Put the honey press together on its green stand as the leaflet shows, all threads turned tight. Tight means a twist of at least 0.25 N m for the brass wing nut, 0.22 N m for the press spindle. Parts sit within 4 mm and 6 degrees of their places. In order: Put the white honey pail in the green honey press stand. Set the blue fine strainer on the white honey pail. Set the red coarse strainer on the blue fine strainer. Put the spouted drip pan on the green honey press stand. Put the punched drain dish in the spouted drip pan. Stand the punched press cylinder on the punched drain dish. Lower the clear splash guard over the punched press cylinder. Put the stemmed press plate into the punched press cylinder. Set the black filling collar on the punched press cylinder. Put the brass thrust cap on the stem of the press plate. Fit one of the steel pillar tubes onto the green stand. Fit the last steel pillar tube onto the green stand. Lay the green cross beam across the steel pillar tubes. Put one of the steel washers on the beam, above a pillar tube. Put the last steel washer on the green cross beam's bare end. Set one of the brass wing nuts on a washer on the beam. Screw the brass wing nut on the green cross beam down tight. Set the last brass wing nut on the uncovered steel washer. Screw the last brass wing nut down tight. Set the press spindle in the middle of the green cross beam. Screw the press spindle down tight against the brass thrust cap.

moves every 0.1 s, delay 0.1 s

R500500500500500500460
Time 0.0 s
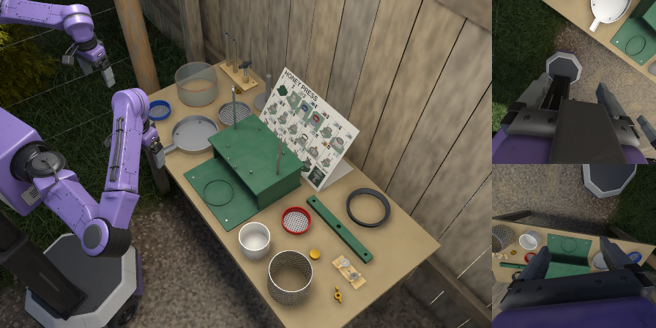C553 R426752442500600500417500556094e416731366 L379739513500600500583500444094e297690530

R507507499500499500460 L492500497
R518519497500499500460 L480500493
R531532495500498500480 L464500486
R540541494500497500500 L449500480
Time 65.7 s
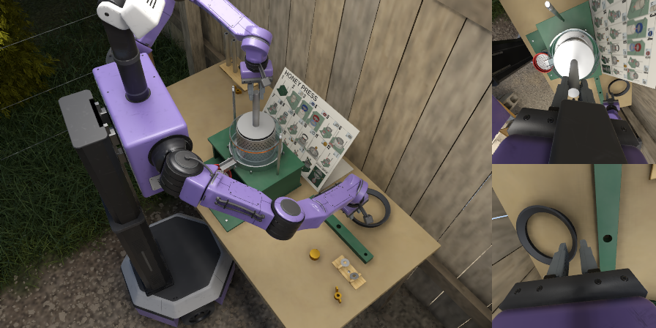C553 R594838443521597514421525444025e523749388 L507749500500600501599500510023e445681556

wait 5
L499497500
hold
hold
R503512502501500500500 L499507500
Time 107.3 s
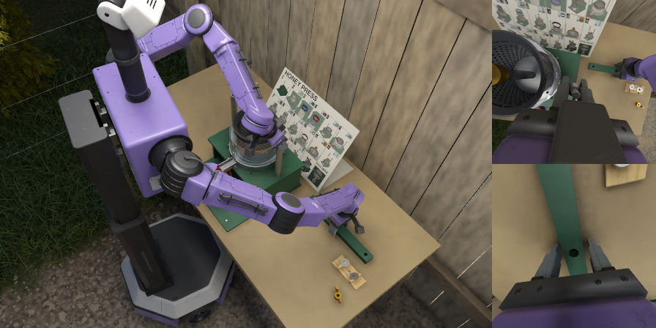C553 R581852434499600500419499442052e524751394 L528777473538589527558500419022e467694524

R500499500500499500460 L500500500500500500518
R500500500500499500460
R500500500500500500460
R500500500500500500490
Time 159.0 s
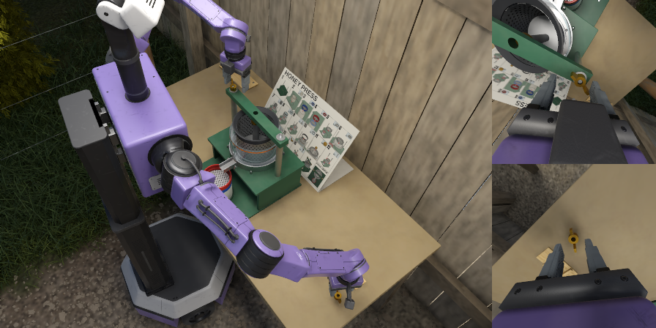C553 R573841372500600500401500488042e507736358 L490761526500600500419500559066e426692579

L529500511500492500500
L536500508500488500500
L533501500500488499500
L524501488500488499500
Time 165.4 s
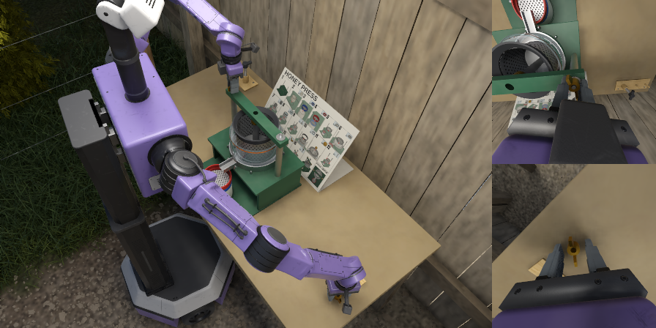C553 R573852372500600500401500488035e511741363 L487765527500600500468500595036e424693580

R500500500500500500465 L500500500
hold
R500499500 L500497500
R500492500 L500484500
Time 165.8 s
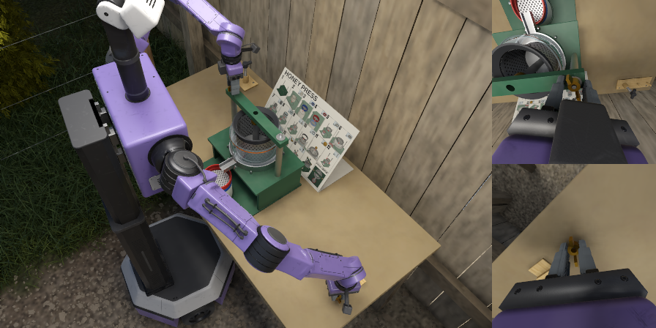C553 R573852372500600500401500488021e511741363 L487765527500600500470500595037e424693580

R500484501 L500470502
R499478508 L500464514
R497474518 L500469529
R494470535 L501489546
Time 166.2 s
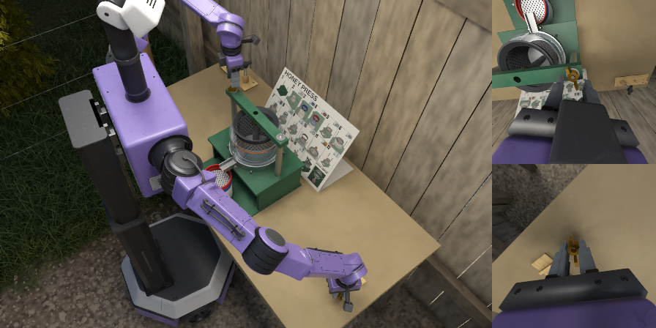C553 R573847373500600500401500488021e510738361 L487755529500600500470500595037e422691580

R493467546 L502510556
R494472544 L502530559
R495481532 L502542556
R497490517 L502551549
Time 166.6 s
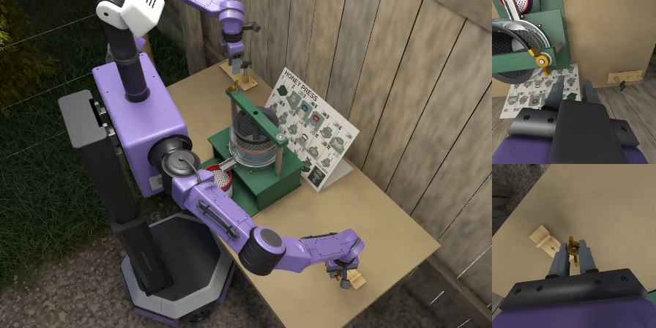C553 R571837387500600500401500488021e508734359 L488759547500600499470501595037e414694584

L501556544
L501559541
L501558540
L500553537
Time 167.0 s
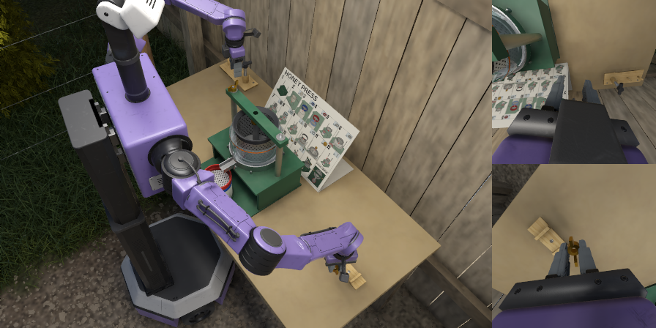C553 R570835390500600500401500488021e508733359 L489778562500600500470500595037e411702588

L500544531
L500529520
hold
hold
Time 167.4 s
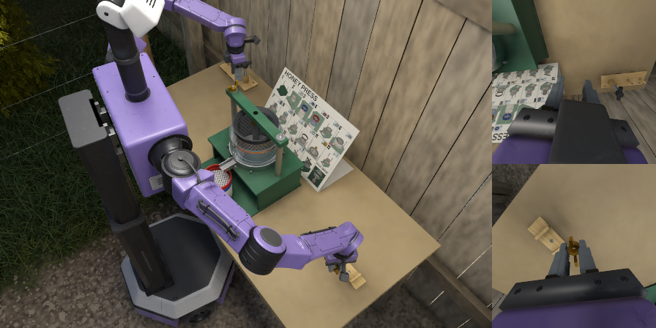C553 R570835390500600500401500488021e508733359 L489791572500600500470500595037e411708590

hold
hold
B499500496
B497500483
B495500465
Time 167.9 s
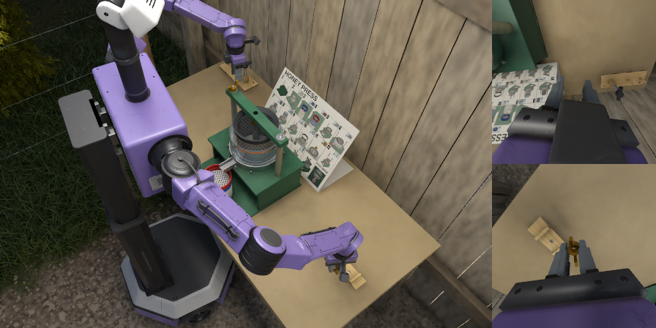C553 R570835390500600500401500488021e508733358 L489792572500600500470500595037e411709590

R499500497 L500499498 B493500448
L501499497 B491501438
B490501434
R498500499 B490501437
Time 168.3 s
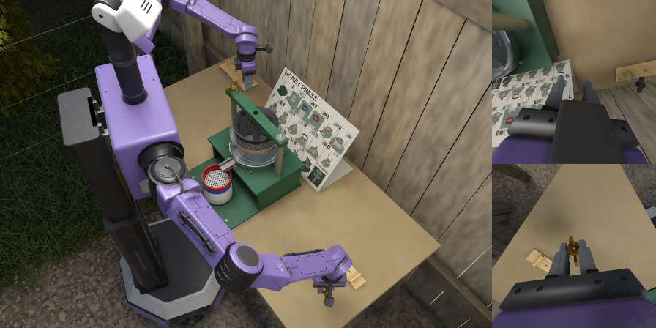C553 R557835368500600500400500502021e491733345 L501792560500600500483500599037e427709588

B492500445
R499499501 B494500457
R501499502 B496500474
L500500502
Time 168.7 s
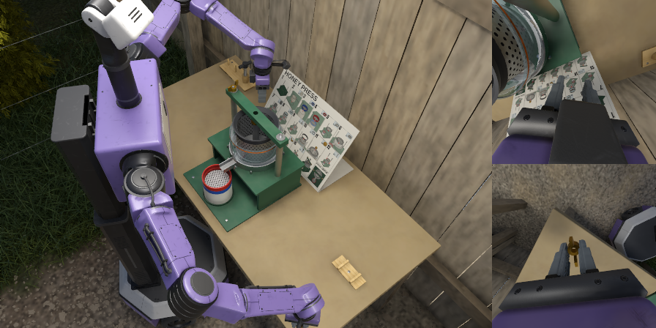C553 R535836342500600500402500519021e465733331 L515792541500600500501500600037e447709581

R502499502
hold
hold
R500500500
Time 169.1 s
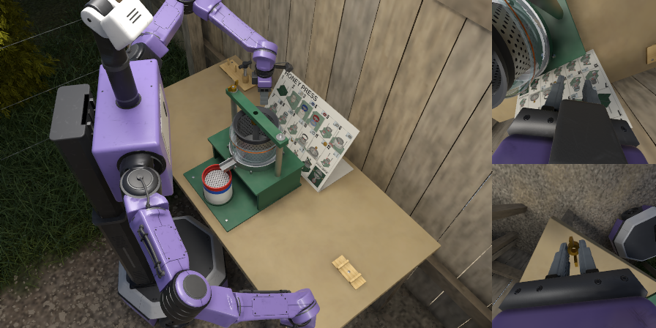C553 R535835342500600500402500520021e466733332 L515792541500600500501500600037e447709582

hold
hold
hold
R499492511 L499501504500497500512
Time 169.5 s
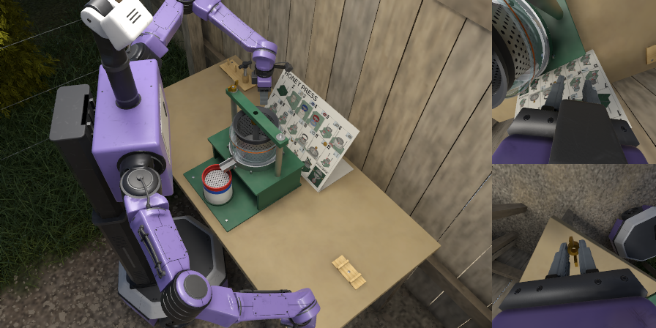C553 R535835342500600500402500520021e466733332 L515792541500600500501500600037e447709582

R498483523 L498502507500492500500
R497472539 L497503511500486500500
R496465550 L496504515500480500500
R496461557 L496505518500477500500
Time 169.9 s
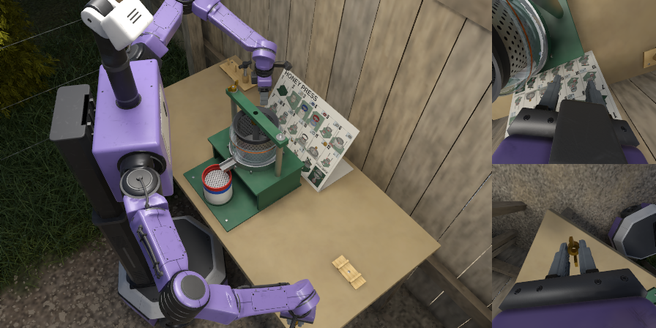C553 R534831348500600500402500520021e465732331 L514792543500600500493500600049e445709582

R496460559 L496505519500476500500
R496460559500499501500 L496505519500475500500
R496460559 L496505519500475500500
R497459559e516492508 L496505519500475500500
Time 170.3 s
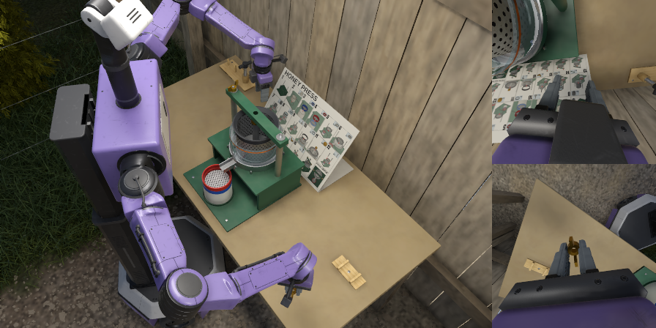C553 R533816370500600500402500519021e467728332 L513794550500600500463500593049e441712585

R496459559e518492509 L496505520500476500500
R496459559 L496505521500476500500
R496459559 L496505521500476500500
R496460559501499500500 L495506521500475500500
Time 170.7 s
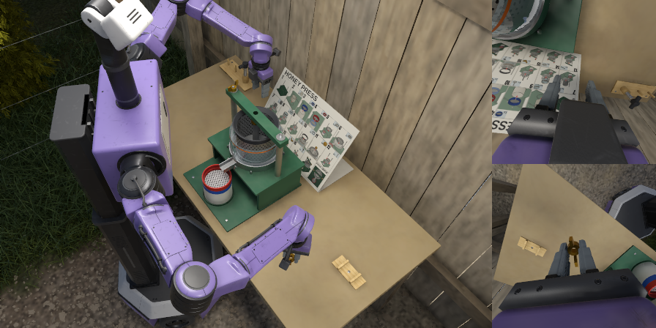C553 R532804388500600500402500519021e471726334 L512796556500600500440500580049e438714586

R496459559 L495505521500475500500
R496460559e529482526 L495505521500475500500
R496459559e530479531 L496505521501476500500
R496459559e530479535 L496506521501476500500
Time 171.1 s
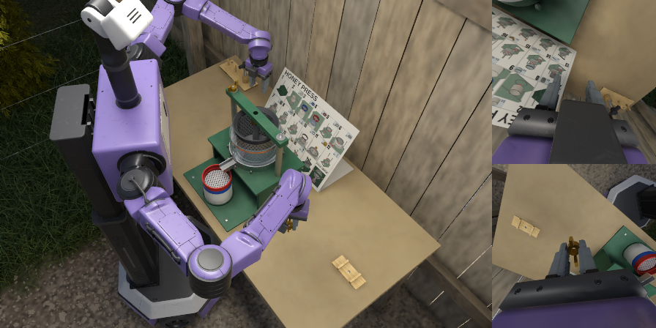C553 R530790408500600500402500518021e481719342 L510797563500600499419500559049e434716588

R496459559e528476538 L496506522500476500500
R496459559e525474540 L496505522500476500500
R496460559500499500500e523474543 L495505522500476500500
R496460559e520474546 L495505521500475500500
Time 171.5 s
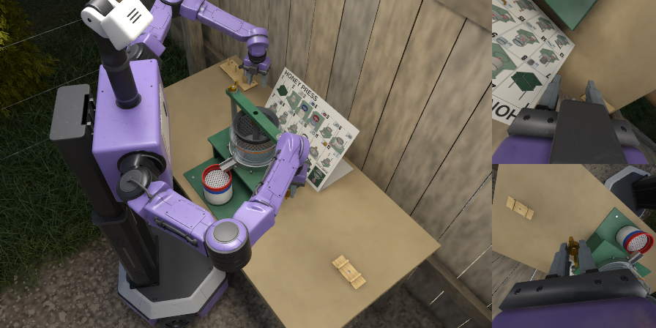C553 R529774431500600500402500518021e493709358 L509800571500600500405500531049e430718589

R496460559e517474548 L495505521500475500500
R496459559e513474550 L496505521500475500500
R496459559e509475551 L496505522500476500500
R495459559e506477553 L495506522500476500500
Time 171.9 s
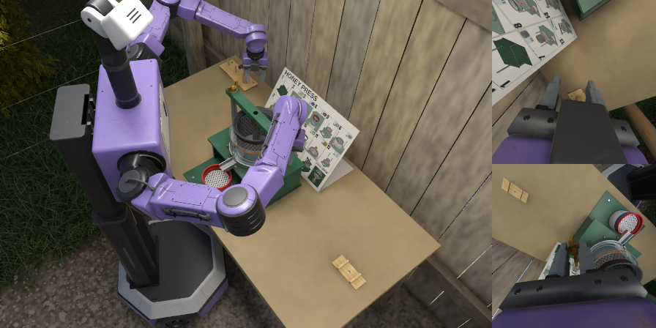C553 R528762449500600500401500517021e497702371 L507801577500600500400500505049e428720590

R496460557e502479553 L495506522500476501500
R496468546 L495506521500475501500
R498478532 L496505521500475500500
R499488517 L496504521501475500500
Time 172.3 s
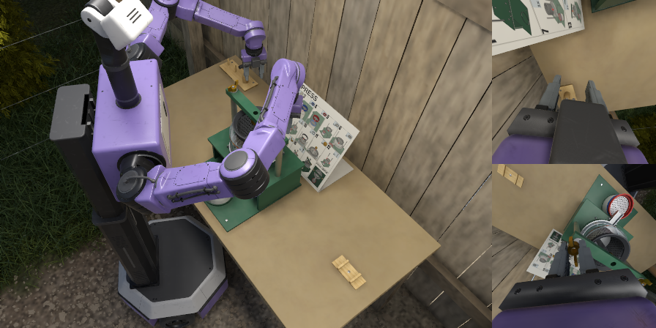C553 R527749468500600500402500517021e498695389 L505803585500600499403499476049e426721590

L496504521501476500500
L496505520501476500500
L495506521500476500500
R500500500500499500500 L495506521500476500500
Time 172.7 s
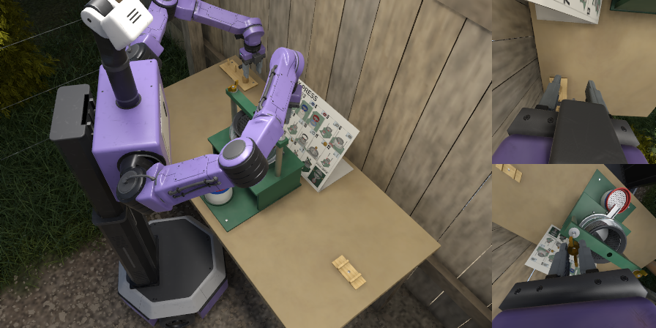C553 R526746472500600500401500517021e498693393 L504805592500600500414500449049e425723590

L495505522500475500500
L496505521500475500500
L496505521500476500500
L496505521500476500500
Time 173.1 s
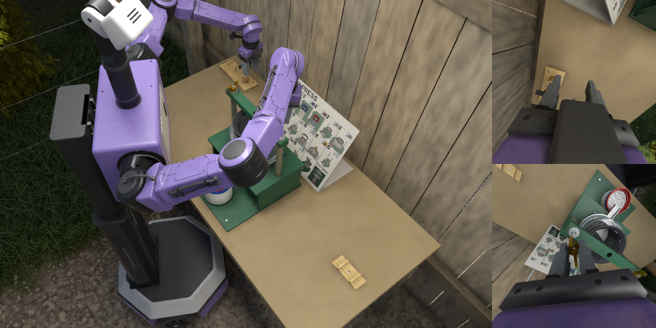C553 R526746472500600500401500516021e498693393 L503807600500600500433500426049e424723590

L496505521500476500500
L496505521501475500500
L495505521501475500500
L495505521500475500500
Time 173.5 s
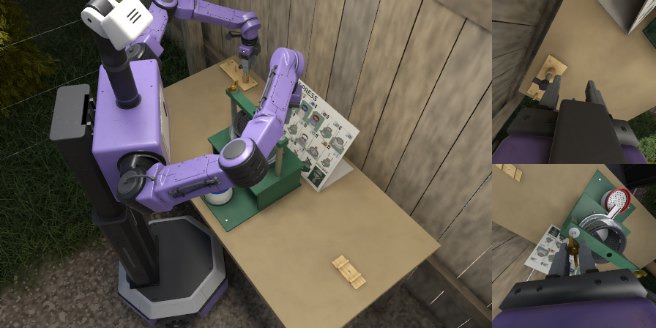C553 R526746472500600500401500516021e498693393 L501809607500600500456500410049e425724590

L495505521500476500500
L496505521500476500500
L496506521500476500500
L495506521500476500500
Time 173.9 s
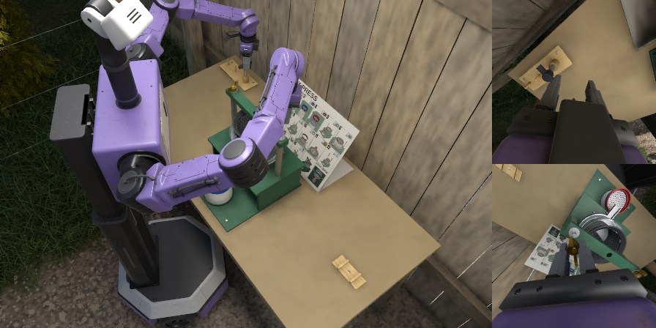C553 R526746472500600500401500516021e498693393 L499811615500600500488500401049e426724590

L495505520501475500500
L495505520501475500500
L496505520500475500500
L496505520500476500500
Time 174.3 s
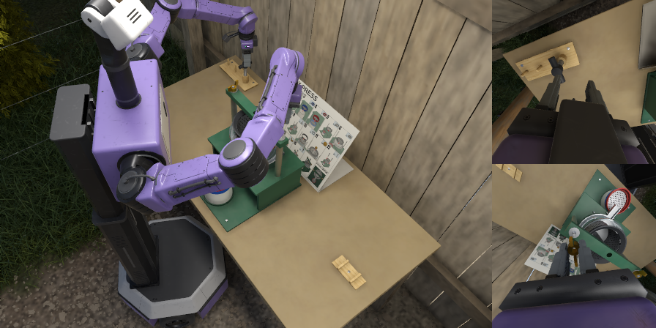C553 R526746472500600500401500516021e498693393 L498813621500600500514500401049e427725590

L496505519500476500500
L497504517501476500500
L497503514501476500500
L498502510500481500500
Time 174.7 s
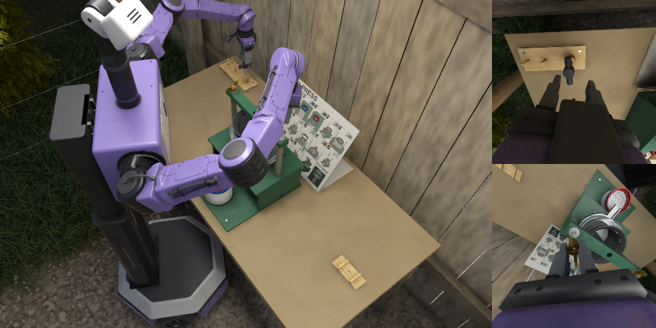C553 R526746472500600500401500516021e498693393 L497815628500600500545500411049e431726589

L499501505500487500500
L500500502
hold
hold
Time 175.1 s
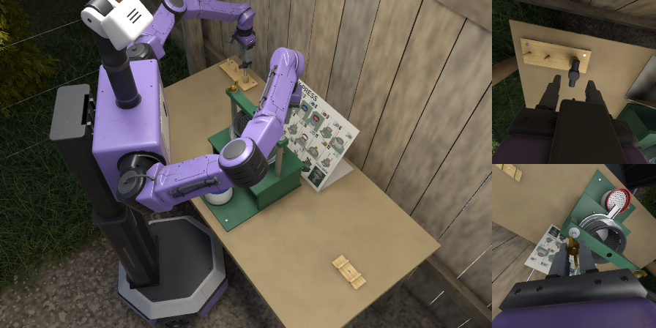C553 R526746472500600500401500516021e498693393 L496815630500600500558500418049e432726589

hold
R500522500
R500542500e510521497
R500546499
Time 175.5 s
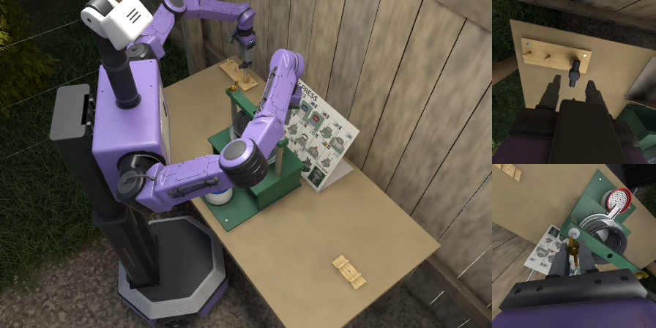C553 R526752472500600500401500516021e499696393 L496815630500600500558500418049e432726589

R500533499
R500517500
R500508501
R499503501
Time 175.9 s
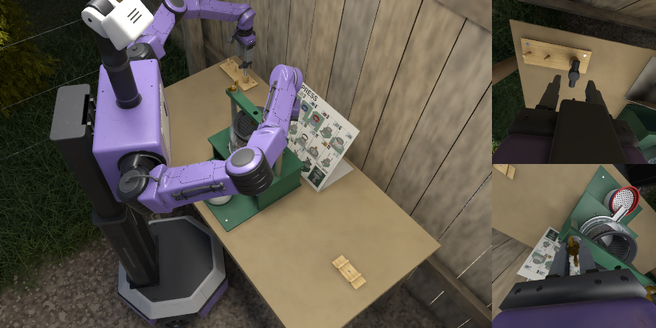C553 R526760472500600500401500516021e501700392 L496815630500600500558500418049e432726589

R498501500
R498501498
R500501497
R501501498
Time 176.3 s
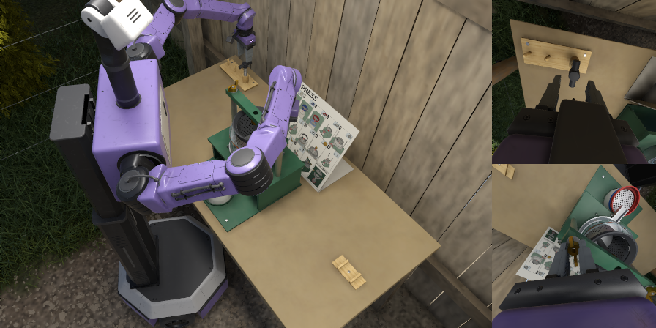C553 R526761472500600500401500516021e501700392 L496815630500600500558500418049e432726589

R502501499
R502501500
R501501501
R500502501
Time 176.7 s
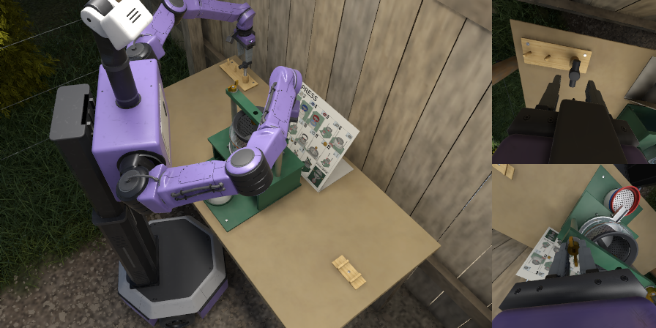C553 R526761472500600500401500516021e501701392 L496815630500600500558500418049e432726589

R500504500
R500505500
R500505499500504500500
R500504499500523500500e498495500
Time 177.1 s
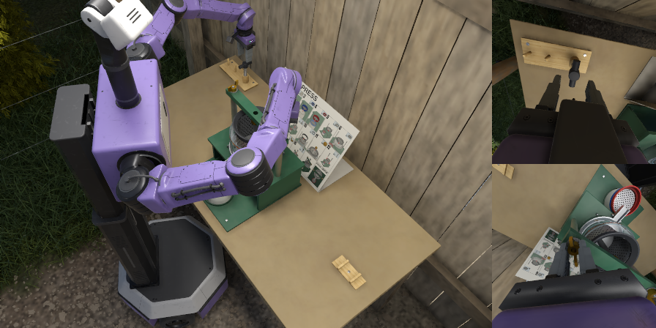C553 R526763472500600500401500517021e501701392 L496815630500600500558500418049e432726589

R500502500500545500500e494486503
R500501500500562500500
R500501500500568500500e489476507
R500501500500569500500 L500500500
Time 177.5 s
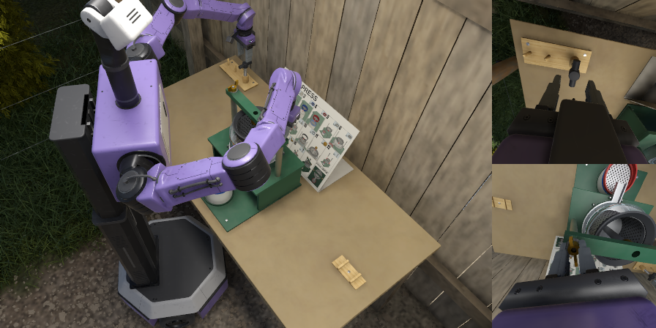C553 R526763472500600500429500571021e499695394 L496815630500600500558500418049e432726589

R500501500500566500500e488477509
R500501500500547500500
R500501500500525500500
hold
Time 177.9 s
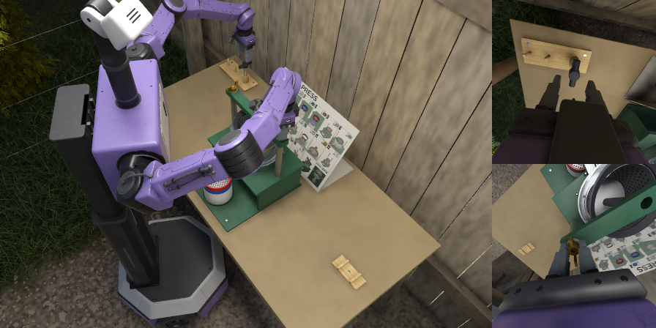C553 R526763472500600500482500598021e495688396 L496815630500600500558500418049e432726589

hold
hold
R500501500500500500540
R500501500500500500540
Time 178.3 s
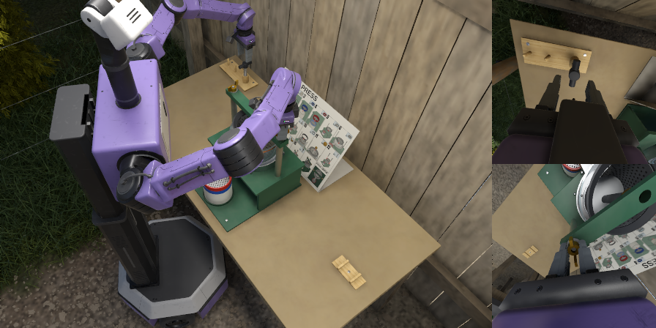C553 R526763472500600500484500599028e495688397 L496815630500600500558500418049e432726589

R500501500500500500538
hold
hold
hold
R500499500
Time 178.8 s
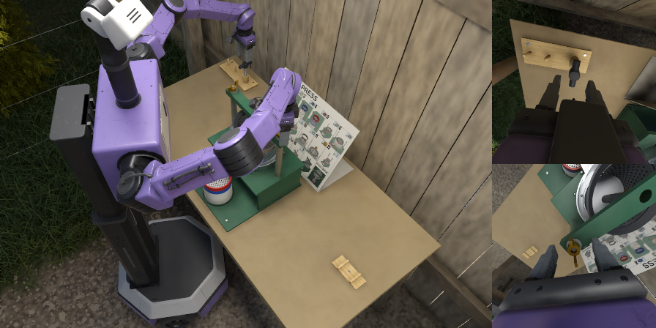C553 R526764472500600500484500599066e495688397 L496815630500600500558500418049e432726589

R500493500500499500500
R500487499
R501487495
R504492490500499500500
R517497485500496500500
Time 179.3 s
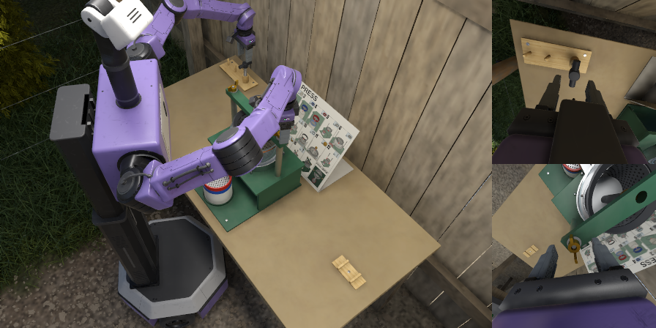C553 R526760471500600500483500599066e494687395 L496815630500600500558500418049e432726589

R529500482500492500500e508513490
R533501480500489500500
R527501479500488500500
R512501477500488500500
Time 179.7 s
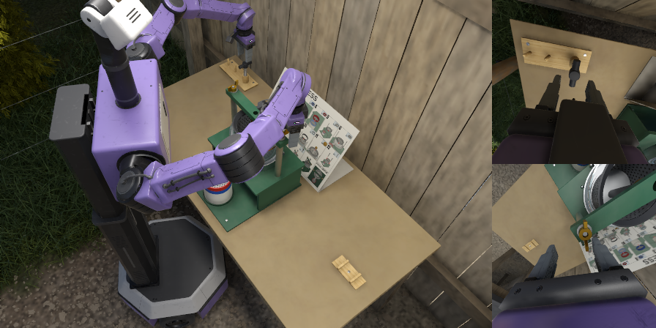C553 R534760466500600500476500597066e496690393 L496815630500600500558500418049e432726589

R499500475500488500500
R486500478500487500500
R478500486500487500500e495499479
R469500496500487500500e495498485
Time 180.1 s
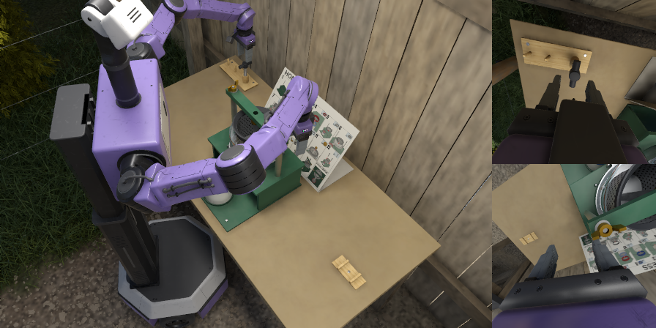C553 R536760459500600500462500593067e496691386 L496815631500600500558500418049e432726589

R464500505499488500500e496497492
R470499514499488500500
R481500522500488500500
R495500528500487501500
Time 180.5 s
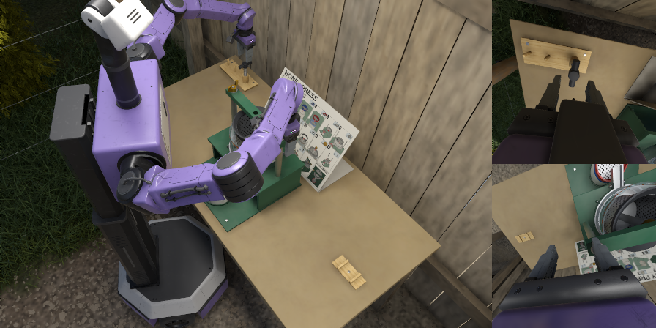C553 R525760460501600500448501585066e495690384 L496815630500600500558500418049e432726589

R507501531500487501500
R520500527500487500500
R530500520501488500500e511516524
R539500512501488500500e511519520
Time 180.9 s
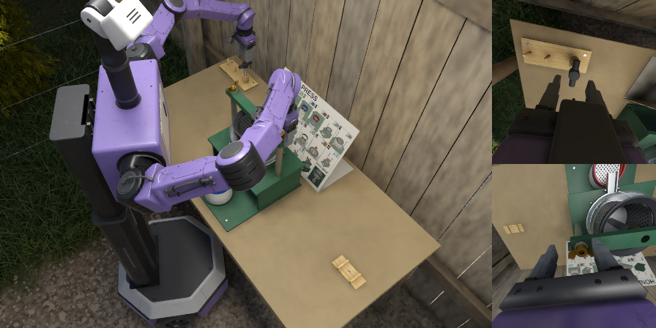C553 R526760468500600499437500577066e497692391 L496815630500600500558500418049e432726589

R541501505501488500500e510519516
R534501494500488499500e507515506
R523501484500488499500
R510501476500488499500
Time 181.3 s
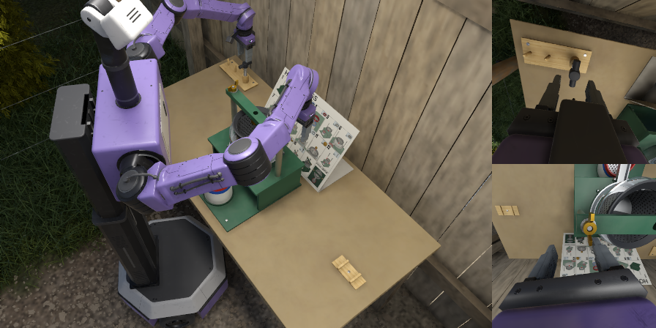C553 R540760471499600500425500566067e501699396 L496815631500600500558500418049e432726589

R499500473500488499500
R484500476500487500500
R473499481500487500500
R467500489500487500500e495497477
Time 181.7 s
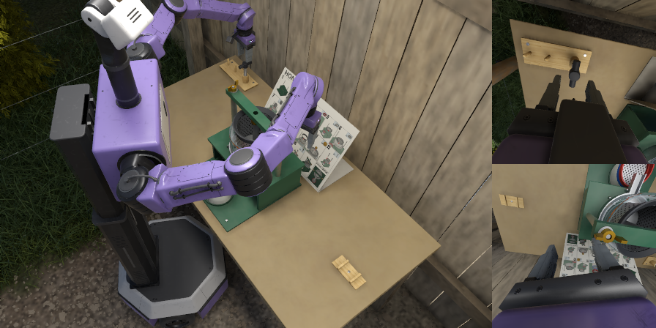C553 R540761463500600500417500556066e500699389 L496815630500600500558500418049e432726589

R468500498500488500500e497499486
R474500511500488500500e501501501
R482500523499487501500e503501516
R493500531500487501500e506504527
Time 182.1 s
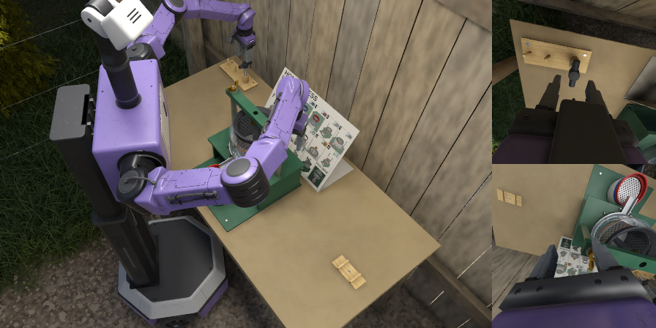C553 R529761462501600500409501542066e499698385 L496815630500600500558500418049e432726589

R504500533500487501500e506507532
R517500534500488500500e507512536
R527500532500488500500
R532501523500488500500
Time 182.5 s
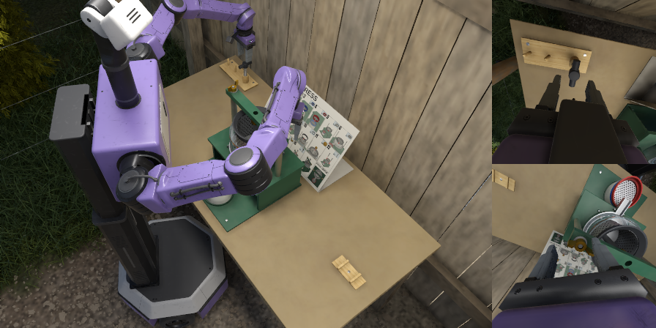C553 R530760472500600500404500529066e501700394 L496815630500600500558500418049e432726589

R531501511501488500500
R526501495501488499500
R521501483501488499500
R510500475500488499500
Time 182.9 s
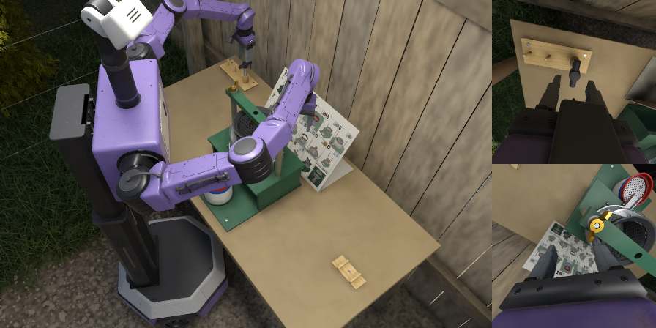C553 R540761477499600500401499513067e503705401 L496815631500600500558500418049e432726589

R498500472500488499500
R486500471500487500500e500502465
R478500471500487500500
R473500482500487500500
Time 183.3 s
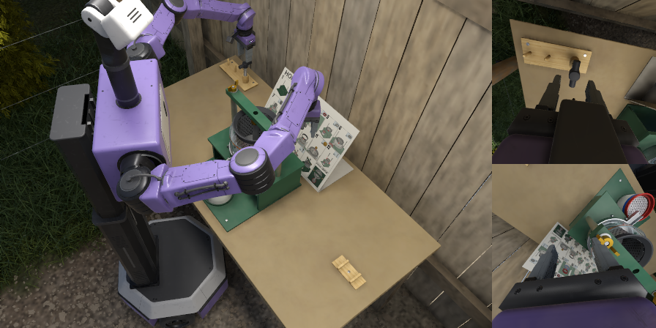C553 R541761469500600500400500500066e503705394 L496815631500600500558500418049e432726589

R472500497500488500500
R474500513499488500500
R478500525499488500500
R488500534500487501500e504505529
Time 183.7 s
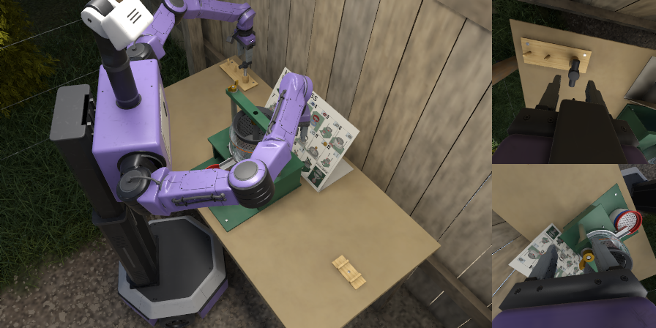C553 R532761466501600500401501486066e502704387 L496815630500600500558500418049e432726589

R499500539500487501500e504509537
R508500540500488501500e503511541
R514500536500488500500
R521500523501488500500
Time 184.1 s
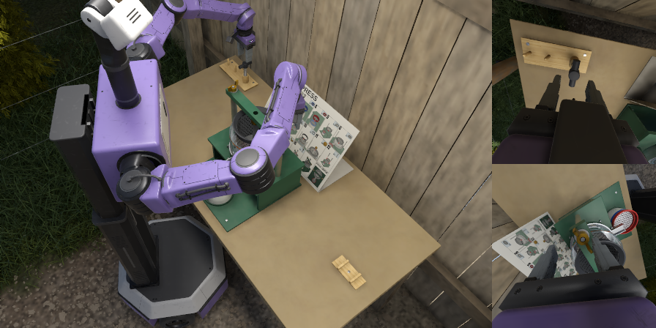C553 R531761480500600499405499469067e503707402 L496815630500600500558500418049e432726589

R525501509501488500500
R525501494501488499500
R520501483500488499500
R511501472500488499500e503506474
